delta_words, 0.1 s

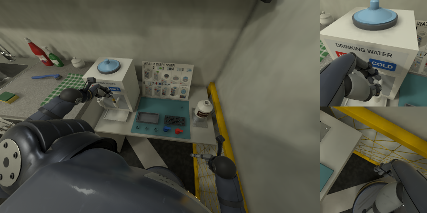R 222 642 122, -49 81 32, 85 53 -4, 96, tips 15 -12 123, 21 106 124, 4 106 125, -13 107 122, -28 104 102. L -304 489 440, 50 83 25, 46 0 -89, 5, tips 16 -37 125, 25 -57 126, 6 -57 125, -10 -42 59, -22 -40 53. Base. Head 28 54. Camera 763, 0 81 59, 100 0 0

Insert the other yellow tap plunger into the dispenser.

R right 0 L right 2 down 8 near 1 tipaway 1 tipleft 1 close 5t501494498i498504499m500502499r500500500l500500500 B500500500 E500500
